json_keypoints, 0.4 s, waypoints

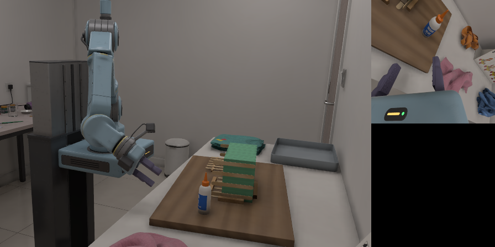R 475 -417 129, 85 11 -52, 49 -54 68, 72. Base. Camera 823 -1197 451, -32 92 -22, 94 34 4
{"arm": {"points": [373.4, -430.4, 191.4, 452.4, -392.4, 97.4, 497.6, -441.9, 160.4]}, "base": [0.0, 0.0, 0.000]}

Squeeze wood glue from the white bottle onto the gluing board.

{"arm": {"points": [400.2, -431.6, 137.9, 503.5, -375.9, 85.5, 525.0, -457.6, 121.8]}, "base": [0.0, 0.1, 0.000]}
